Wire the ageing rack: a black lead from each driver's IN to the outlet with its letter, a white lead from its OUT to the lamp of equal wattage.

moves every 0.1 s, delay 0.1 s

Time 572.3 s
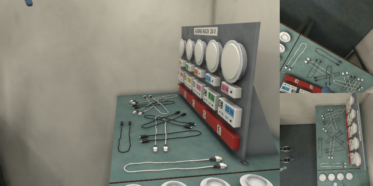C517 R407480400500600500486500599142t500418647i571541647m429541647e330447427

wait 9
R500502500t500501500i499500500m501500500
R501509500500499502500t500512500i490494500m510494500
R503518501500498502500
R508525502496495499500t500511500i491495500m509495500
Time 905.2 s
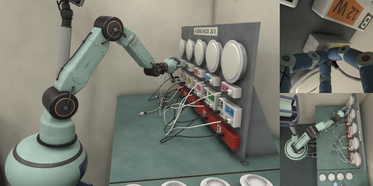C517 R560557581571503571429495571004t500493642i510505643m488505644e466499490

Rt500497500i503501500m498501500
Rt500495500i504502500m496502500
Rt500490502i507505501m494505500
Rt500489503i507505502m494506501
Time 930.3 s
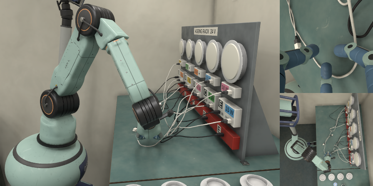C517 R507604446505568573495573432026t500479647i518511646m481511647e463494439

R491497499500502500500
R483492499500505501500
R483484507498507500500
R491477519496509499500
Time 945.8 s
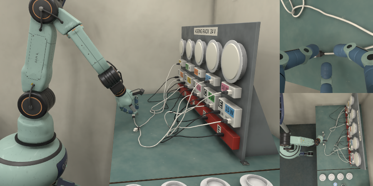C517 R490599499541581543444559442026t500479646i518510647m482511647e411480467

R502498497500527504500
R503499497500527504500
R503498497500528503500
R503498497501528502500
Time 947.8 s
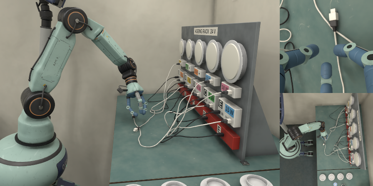C517 R497598491521581445482558579026t500479646i518510647m482511647e431490483

R504502497498527501500
R504502497498528501500
R504502497498528502500
R504503497498526503500
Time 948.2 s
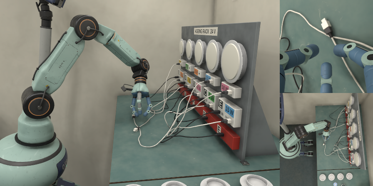C517 R497599490494579439515561578026t500479646i518510647m482511647e441497488

R503503496498524503500
R503503497498520503500
R502503497498516503500
R501506496498511503500
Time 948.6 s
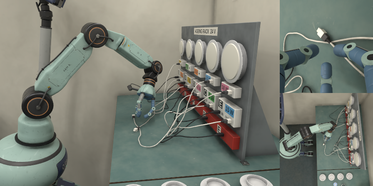C517 R498601488468576443538565566026t500479646i518510647m482511647e452507489

R500508496499506502500
R500506497499503501500
hold
hold
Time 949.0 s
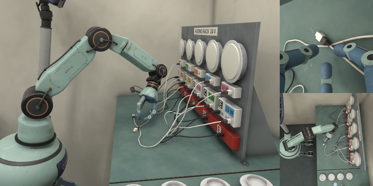C517 R498603487463574444541567562026t500479646i518510647m482511647e455510489

hold
R497503496
R495505492500499500500
R494506490
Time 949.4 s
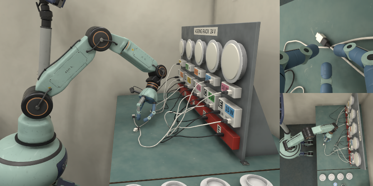C517 R497604486463574444541567562026t500479646i518510647m482511647e455509489

R493507489500499500500
R492507488500498500500
R493506488
R493506489
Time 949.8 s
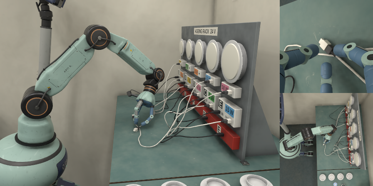C517 R494607480465574443539567563026t500479646i518510647m482511647e453507487

R494506491
R496505494
R498504497
R496503501
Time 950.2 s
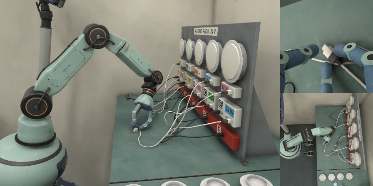C517 R492609477465574443539567563026t500479646i518510647m482511647e453506485

R494502504
R493500505
R493500505
R494500504
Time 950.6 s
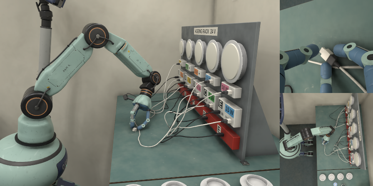C517 R489610479465574443539567563026t500479646i518510647m482510647e452505486

R496500503
R499500501
R502501499
R502503498
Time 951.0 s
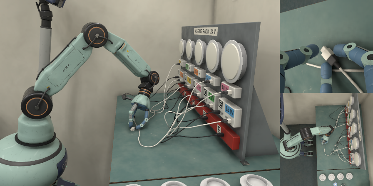C517 R489610480465574443539567563026t500479646i518510647m482511647e451505486

R501503499
R500502500
Rm499501500
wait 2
Rt500502499i497499499m503500499
Rt500507497i490495495m510496496
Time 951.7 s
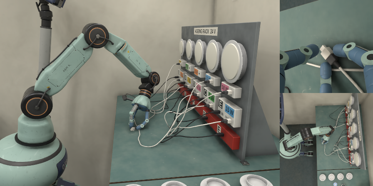C517 R489610479465574443539567563024t500479646i518510646m482509646e452506486

Rt500513494i483491491m517491491
R500501500t500515493i481489489m520489489
Rm517492490
R500500500t500503499i486496493m514496493
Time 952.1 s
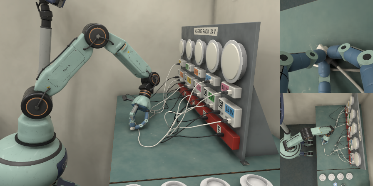C517 R489611479465574443539567563005t500493640i512502643m488502643e452506487

Rt500502499i484496491m516496491
R500501500
R500502500
R500503500
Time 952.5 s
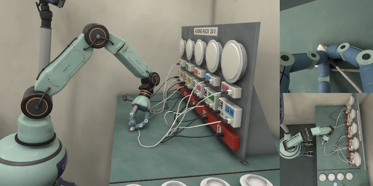C517 R489611479465574443539567563005t500493640i512502643m488502643e452506487

R500503500
R500502500
R500502500
hold
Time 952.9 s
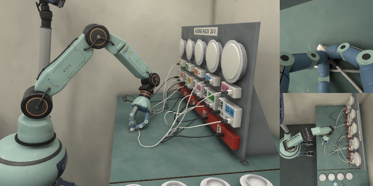C517 R489612479465574443539567563005t500493640i512502643m488502643e453506487

hold
Rt500504499i482495491m517495491
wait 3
R500498499
R499494499
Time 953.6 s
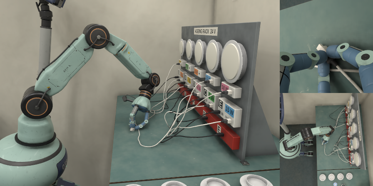C517 R489612479465574443539567563005t500494641i512502644m488502643e453506487

R499490500
R500486501m518495490
R502484502
R503483503
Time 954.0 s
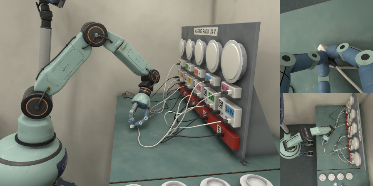C517 R489607480465574443539567563004t500494640i512502644m488502643e451504486

R502484504
R502487503
R501492501
hold
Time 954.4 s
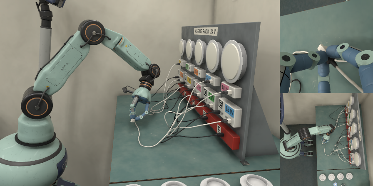C517 R490600481465574443539567563004t500494640i512502644m488502643e448502485

hold
hold
R503492501501500498500i482496490
R507483502503499495500
R509477503506495494500
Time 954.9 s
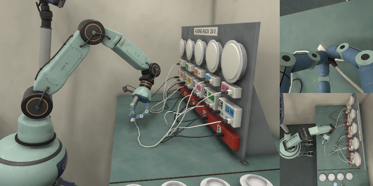C517 R491598481466576444541565564004t500494640i512502644m488502643e446500484

R511475504509490494500m518496490
R513475505511484495500
R515476506512480495500
R516477506511478494500
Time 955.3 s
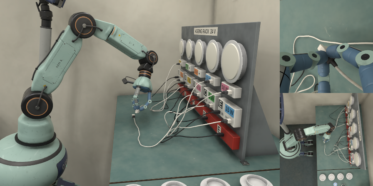C517 R497587484482586452532551580004t500494640i512502644m488502643e436492480

R516479506510476495500
R517481506508475495500
R517482506507474495500
R517483507506474495500
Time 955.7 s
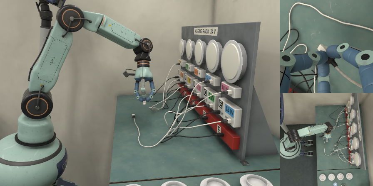C517 R505579487505593462503538593004t500494640i512502644m488502643e427487475

R517484507504474495500
R518485506502474494500
R518486506501474494500
R518487506499474494500
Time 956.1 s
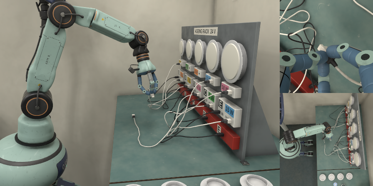C517 R512572490523593473472533590004t500494640i512502644m488502643e423484473

R519487507498473494500
R519488507497474494500
R520488506496474493500
R521489506494475492500m519496490
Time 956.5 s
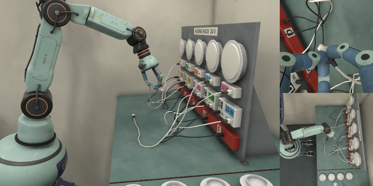C517 R521567494540590483442539572004t500494640i512502644m488502643e419483471

R522489507493475492500
R523489507492476492500
R525489507491476491500
R527490507490476490500
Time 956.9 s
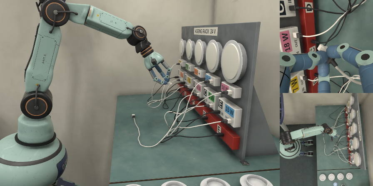C517 R532561498556582494425554537004t500494640i512502644m488502644e420483471

R529490507490477490500
R532491506489480490500
R533492505490483490500i481497490
R533495505493489492500
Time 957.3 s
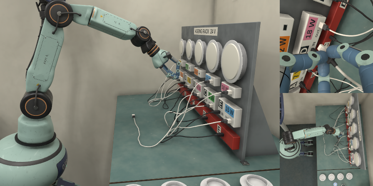C517 R544557501568574502426567506004t500494640i512502644m488502644e423484472

R531496504497495494500
R525497503
R518498501500500498500
R509500500
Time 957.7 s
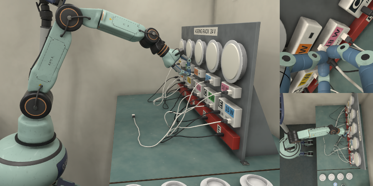C517 R558555504573568505432573494004t500494640i512502644m488502644e433489475

Rt500502499
hold
hold
R500500500
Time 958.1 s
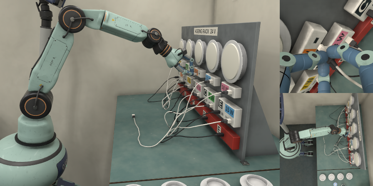C517 R560555504574567505433574494004t500494640i512502644m488502644e433489475

hold
Rm520497489
hold
hold
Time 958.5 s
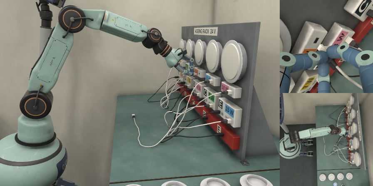C517 R560555504574567505433574494004t500494640i512502644m488502644e433489475

hold
hold
R502499500501500501500
R503499499501500502500
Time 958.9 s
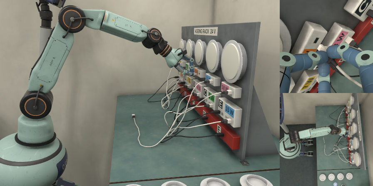C517 R560555504574567505433574494004t500494640i512502644m488503644e433489475

R504499499501500502500
R504499499501500502500
R505499499
R505500500
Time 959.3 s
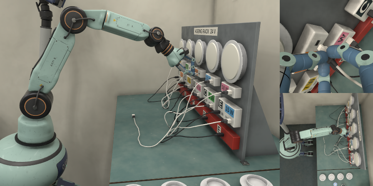C517 R562554503572569506431572495004t500494640i512502644m488503644e435491475

R504501500
R504500500
R504500500t500503499i482495490m517494490
R504501500t500502499
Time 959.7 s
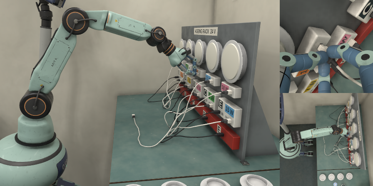C517 R563554503572569506431572495004t500495640i512502644m488503644e437491475

R504501500
hold
R503501500
hold
Rt500504498i479493487m521493487
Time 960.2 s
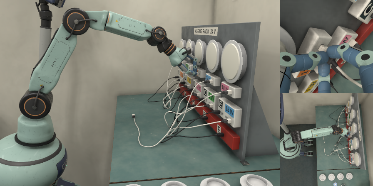C517 R564554503572569506431572495004t500495640i512502644m488503644e437492475

R505502500t500507496i475491483m524490484
R508503500t500508495i475490482m525490482
R509503500
R510504500
R510504500t500506496
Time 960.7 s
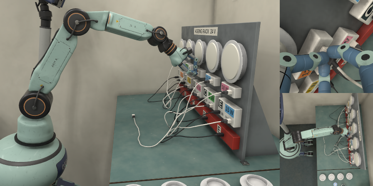C517 R565554503572569506431572495003t500496639i512502644m488503643e438492476

R511504501t500507496m525490483
hold
R507504500
hold
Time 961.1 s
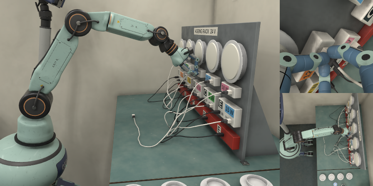C517 R566554503572569506431572495003t500497639i512503644m488503644e439493476

hold
hold
R505503500t500505497i476490484m523490484
R503502500t500504498i477491485m522491486
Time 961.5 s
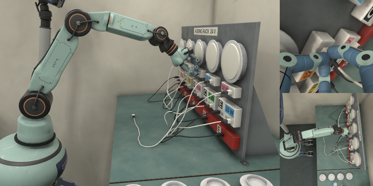C517 R566554503572569506431572495003t500497639i512503644m488503644e439493476

R500502500i478492486
R499502500t500504498i479492487m521492487
R499501500
Ri480493488m520493488
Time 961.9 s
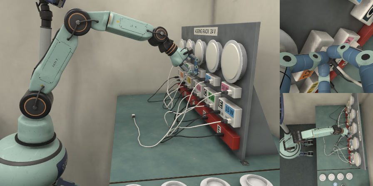C517 R565554503572569506431572495004t500495640i512502644m488502644e438492476

R500501500i480494488
hold
Rt500504498i485495492m515495492
Rt500501499i495498497m505498497
Rt500499500i501500500m499501500
Rt500497500i503502500m497502500
Rt500495501i504503500m496503500
Rt500488504i506507501m494507501
Rt500483506i505508502m495507502
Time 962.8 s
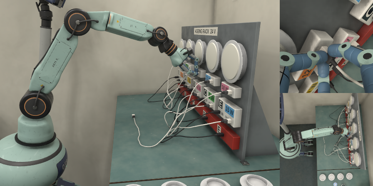C517 R565555503572569506431572495011t500491641i516504644m484504644e438492476

Rt500488505
R500499500m498503502
R500498500t500491504i501502501m499502501
R500498500t500490504
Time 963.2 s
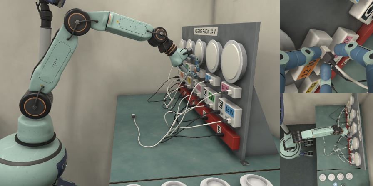C517 R565555503572569506431572495025t500483644i520510646m480510646e438492475

R500498500t500489504
Rt500489503
Rt500489503
Rt500489503
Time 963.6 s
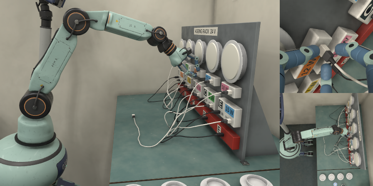C517 R564555503572570506431572495028t500480645i520511646m480511646e437492475

R501498500t500493503
R495493500499499500500t500501500i494497498m506497498
R486489500499498499500t500509497i486492493m514492493
R476489500496496496500t500518492i478488488m521488488
R469491499492492493500i483490490m517490490
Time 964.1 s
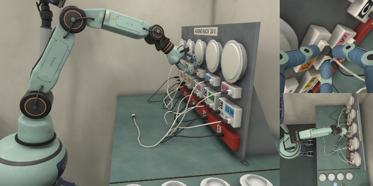C517 R558551503573568506433574491006t500486643i509505641m491505641e431488474

R463497499489487491500t500492504i510505506m490506506
R460504498487482491500t500488506
R459510499488480492500
R462514499490480494500
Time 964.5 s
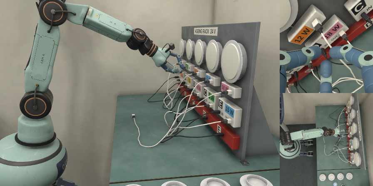C517 R542551502580558515450578463023t500480647i516509646m483509646e414481468

R464517499492482495500t500499500
R465519499495484495500
R462524500497483496500i500501500
R461528499497481496500
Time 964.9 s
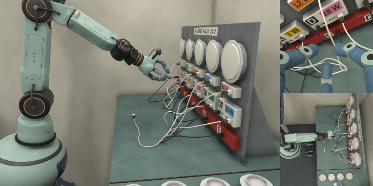C517 R525559501579553531469578445026t500479647i518510647m482511647e404479466

R465527499493478497500
R471523500490477498500
R473524501491476501500
R474525501494475505500
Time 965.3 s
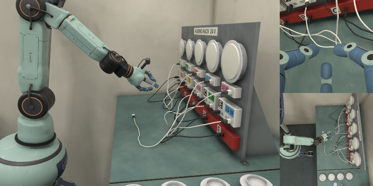C517 R512568501569554548491572432026t500479647i518510647m482511647e402478466

R475527501496476510500
R476529501497477514500
R478529502497477516500
R481529503497478517500
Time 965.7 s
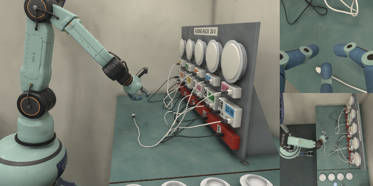C517 R500581501540566564506568427026t500479647i518511647m482511647e409480466

R484529504496479517500
R487528505496482515500
R490529507498487513500
R492528508500492511500
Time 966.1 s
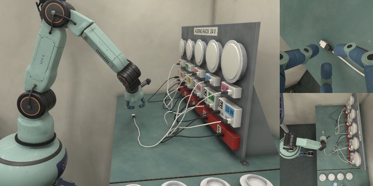C517 R492594503504575566512566426026t500479647i518511647m482511647e425485465

R495523507500496507500
R498517505500498504500
R499509503500499502500
hold
